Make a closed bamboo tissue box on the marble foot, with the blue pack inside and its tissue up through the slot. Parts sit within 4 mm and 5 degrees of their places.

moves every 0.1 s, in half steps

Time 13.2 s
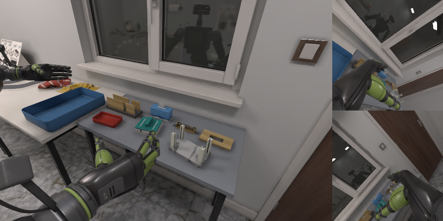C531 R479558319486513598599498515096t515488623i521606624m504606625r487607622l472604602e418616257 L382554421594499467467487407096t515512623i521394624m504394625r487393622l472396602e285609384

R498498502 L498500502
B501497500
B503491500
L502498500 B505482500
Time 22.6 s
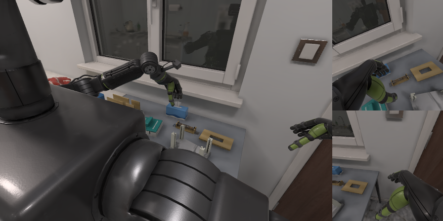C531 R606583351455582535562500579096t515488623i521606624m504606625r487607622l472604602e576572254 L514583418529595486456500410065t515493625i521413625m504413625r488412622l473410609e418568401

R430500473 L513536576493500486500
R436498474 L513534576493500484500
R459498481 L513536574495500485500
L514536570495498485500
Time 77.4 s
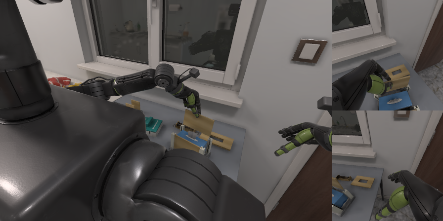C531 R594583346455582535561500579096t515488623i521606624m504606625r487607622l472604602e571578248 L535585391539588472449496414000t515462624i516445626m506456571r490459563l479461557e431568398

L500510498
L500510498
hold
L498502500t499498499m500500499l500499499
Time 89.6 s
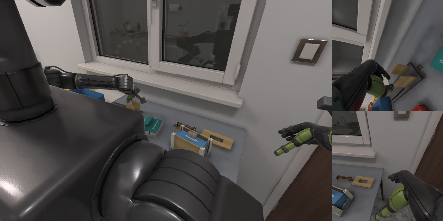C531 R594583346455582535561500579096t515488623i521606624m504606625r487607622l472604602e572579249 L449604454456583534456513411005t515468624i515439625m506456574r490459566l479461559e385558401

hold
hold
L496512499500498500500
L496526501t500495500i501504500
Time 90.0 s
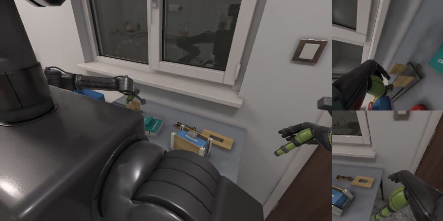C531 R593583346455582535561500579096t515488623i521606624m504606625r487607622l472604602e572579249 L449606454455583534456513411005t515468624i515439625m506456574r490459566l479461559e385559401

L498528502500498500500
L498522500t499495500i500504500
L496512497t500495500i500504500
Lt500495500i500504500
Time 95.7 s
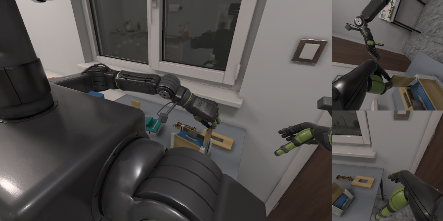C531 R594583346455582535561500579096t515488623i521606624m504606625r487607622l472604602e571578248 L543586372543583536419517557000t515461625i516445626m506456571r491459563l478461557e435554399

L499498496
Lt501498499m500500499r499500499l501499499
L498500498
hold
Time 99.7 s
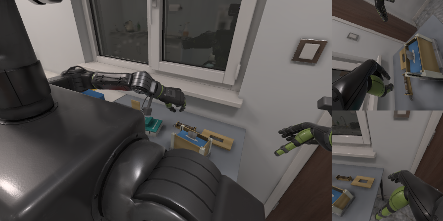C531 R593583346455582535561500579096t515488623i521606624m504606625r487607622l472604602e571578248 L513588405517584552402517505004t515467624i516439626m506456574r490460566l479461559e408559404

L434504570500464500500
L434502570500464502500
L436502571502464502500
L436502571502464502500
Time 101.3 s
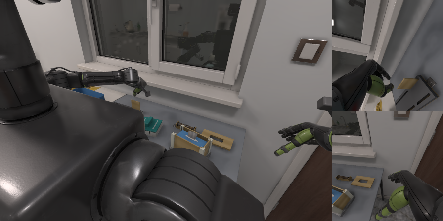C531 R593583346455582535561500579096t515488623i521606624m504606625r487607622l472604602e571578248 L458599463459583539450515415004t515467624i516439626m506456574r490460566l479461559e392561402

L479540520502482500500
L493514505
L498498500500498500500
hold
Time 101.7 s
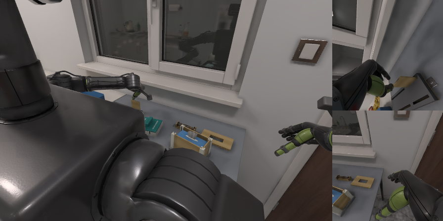C531 R594583346455582535561500579096t515488623i521606624m504606625r487607622l472604602e571578248 L455604466456582535457515411004t515467624i516439626m506456574r490460566l479461559e394564402

hold
L498512500
L498524502t500495500i501506500
L498528500
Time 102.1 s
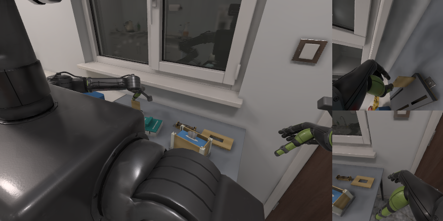C531 R593583346455582535561500579096t515488623i521606624m504606625r487607622l472604602e571578248 L455607466456582535458515411003t515466625i516440626m506456574r490460566l479461559e394565402

L498520500t500495500i501506500
L496510497t500495500i500506500
Lt500495500
L498500500t500497499m500500499
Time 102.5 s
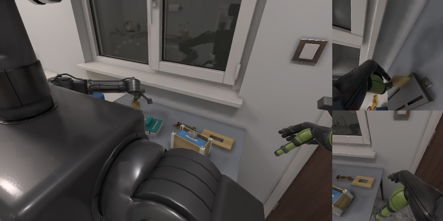C531 R594583346455582535561500579096t515488623i521606624m504606625r487607622l472604602e571578248 L455610466456582535458515411000t515461625i516446626m506456574r490460566l479461559e394566401

Li501504498m500500498r500500498l500500499
Lt501498498m500500497l500500498
Lr500500498
hold
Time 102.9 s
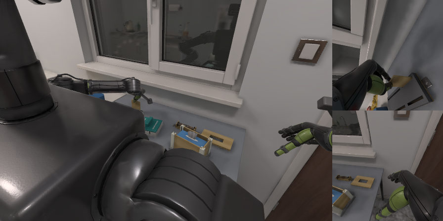C531 R593583346455582535561500579096t515488623i521606624m504606625r487607622l472604602e571578248 L455610466456582535458515411000t515462624i517446625m506456571r490460564l479461558e394566401

hold
hold
hold
L498478500
L498456500500502500500
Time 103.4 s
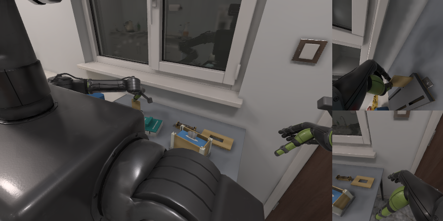C531 R594583346455582535561500579096t515488623i521606624m504606625r487607622l472604602e571578248 L456607466456582535457515411000t515462624i517446625m506456571r490460564l479461557e394566401

L496432499500514500500
L495418497500528500500e461456502
L492412498500534498500
L495414497500536498500
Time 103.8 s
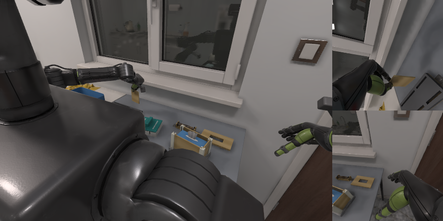C531 R593583346455582535561500579096t515488623i521606624m504606625r487607622l472604602e571578248 L455590466464582544440515421000t515462624i517446625m506456571r490460563l479461557e387558401

L502420492500538500500
L510432484500538500500
L521452470500536500500
L530470453500536500500
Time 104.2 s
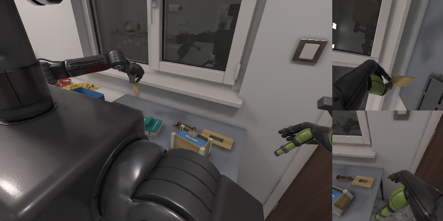C531 R593583346455582535561500579096t515488623i521606624m504606625r487607622l472604602e571578248 L459578461477582552421515441000t515462624i517446625m506456571r490460563l479461557e380552400

L541486441500536500500
L546494436498536498500e496492499
L549498432498536500500
L549498432500538500500
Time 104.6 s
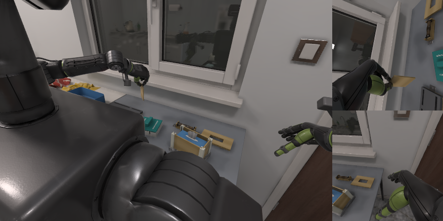C531 R593583346455582535561500579096t515488623i521606624m504606625r487607622l472604602e572579248 L470577448491582556408515465000t515462624i517446625m506456571r490460563l479461557e378551400

L548498434500538498500
L548500434498536498500
L548498434498536500500
L549498432500538500500
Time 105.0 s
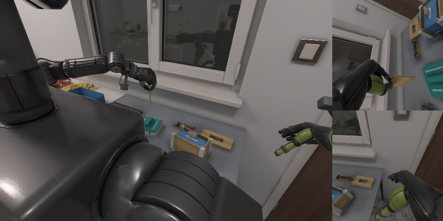C531 R594583346455582535561500579096t515488623i521606624m504606625r487607622l472604602e572579249 L482577434507582556401515491000t515462624i517446625m506456571r490460563l479461557e380552400

L548498434500536500500
L548498434498536500500
L548498436500538500500e523496507
L548498436500538498500e531494506
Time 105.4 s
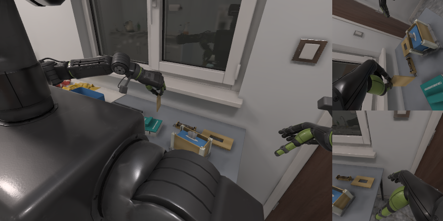C531 R594583346454582535561500579096t515488623i521606624m504606625r487607622l472604602e572578248 L494577420522582552403514519000t515462624i517446625m506456571r490460563l479461557e385552402

L548498436498536498500e535498507
L548500434498536500500e541500509
L548498434500536500500e541498509
L548496436500536498500
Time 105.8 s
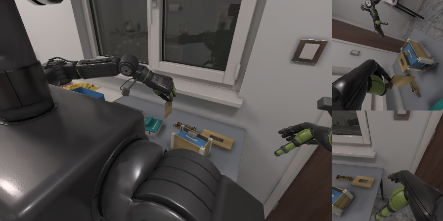C531 R594583346455582535561500579096t515488623i521606624m504606625r487607622l472604602e571578248 L506577406535582544412514545000t515462624i517446625m506456571r490460563l479461557e393551404

L545504442500532500500
L541512449500526500500i500502500m500500499r500499499l500499499
L531524459498514500500
L521532468
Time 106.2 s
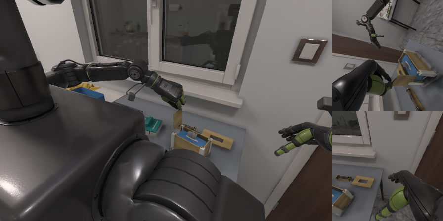C531 R594583346455582535561500579096t515488623i521606624m504606625r487607622l472604602e571578248 L515582395541583538419514558000t515460624i516447626m506456571r490459563l478460557e403553404

L510520482i500503499
L502506492
hold
hold
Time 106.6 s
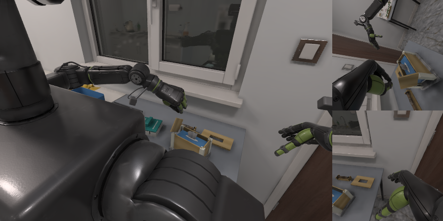C531 R593583346455582535561500579096t515488623i521606624m504606625r487607622l472604602e571578248 L516584394542583538419514557000t515460624i517448625m506456570r490459563l478460557e404555404

L486498487512500492500i500501499
L473496472523500486500t500501500i500499500m500500501r500501501l501501501
L469496463526500483500t499505500i499494500m500500502r500500502l501501502
L471498463526500481500t500507501i499492501m500500504r500500502l501501503
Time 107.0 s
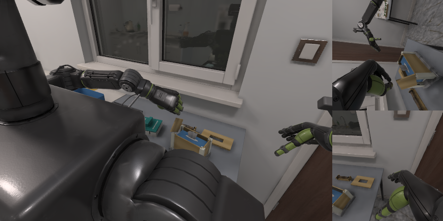C531 R593583346455582535561500579096t515488623i521606624m504606625r487607622l472604602e571578248 L512583389549571550421513560000t515463624i516445625m506456572r490459564l479461558e399558404

L472502468526500481500t500506501i499492500r500500502l500500502
L475508472526500483500l500500501
L482520478526498483500i500498500
L485532483524498483500
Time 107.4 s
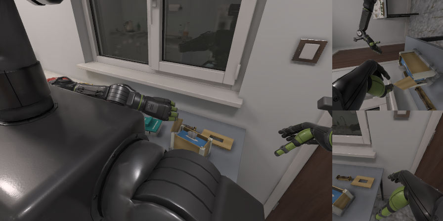C531 R593583346454582535561500579096t515488623i521606624m504606625r487607622l472604602e571578248 L508586384557554562422511561005t515467625i516439625m507456575r490459566l479461559e395569401

L488538487524500483500
L490538490524500484500
L493524493514500491500
hold
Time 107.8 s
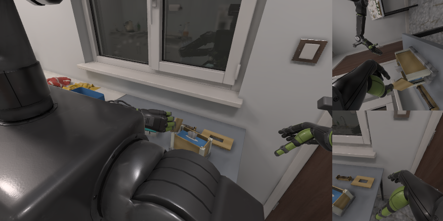C531 R593583346455582535561500579096t515488623i521606624m504606625r487607622l472604602e571578248 L507592382561540568423510563005t515468625i516439626m507456575r490459566l479461559e391582395

hold
hold
hold
L505506507502498500500e506498501
L509512514
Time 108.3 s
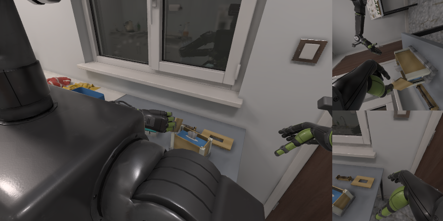C531 R593583346455582535561500579096t515488623i521606624m504606625r487607622l472604602e571578248 L508593383560540569422509562005t515468625i516439626m507456575r490459566l479461559e391582395

L511512517
L509512514
L508508512
L504508511
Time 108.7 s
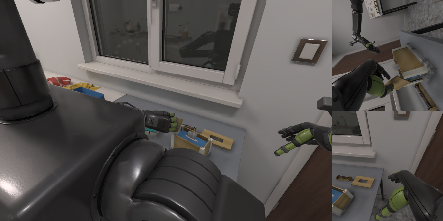C531 R593583346455582535561500579096t515488623i521606624m504606625r487607622l472604602e571578248 L510596387560540569422509562005t515468625i516439626m507456575r490459566l479461559e392582395

hold
L500500502
hold
Lt500494500i500505500
hold
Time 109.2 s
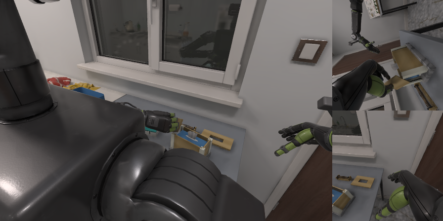C531 R593583346455582535561500579096t515488623i521606624m504606625r487607622l472604602e571578248 L510596387560540569422509562004t515467625i516439626m507456575r490459566l479461559e392582395

Lt500494500i501506500
Lt500495500i501506500
Lt500495500i501506500
Lt500497499i500504499m500500499
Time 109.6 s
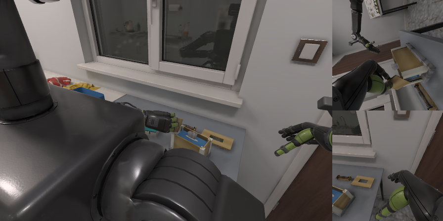C531 R593583346455582535561500579096t515488623i521606624m504606625r487607622l472604602e571578248 L510596387560540569422509562000t515461625i516445627m507456575r490459566l479461559e392582395

Li500503498m500500498r500500499l500500499
Li500502498m500500497r500500498l500500498
Li500500499m500500497
hold
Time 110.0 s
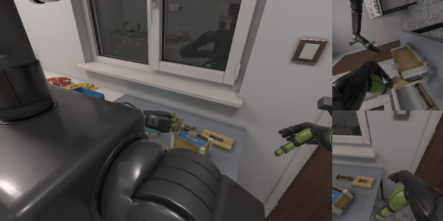C531 R593583346455582535561500579096t515488623i521606624m504606625r487607622l472604602e571578248 L510596387560540569422509562000t515463625i516448626m507456571r490460564l478461558e392582395

hold
hold
L498480500
L500464502498498500500
L502464502491498506500t501495498i500499499r500500499l501499499
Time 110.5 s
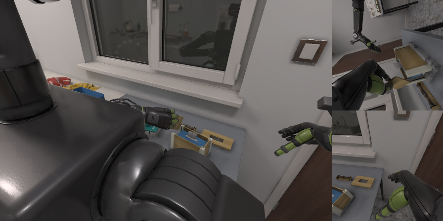C531 R593583346455582535561500579096t515488623i521606624m504606625r487607622l472604602e571578248 L510592387559541569422510561000t515463625i516448626m507456571r490460564l478461557e393580396

L503474505481500514500
L505478505476500517500
L507480507474498519500
L507482507472498519500
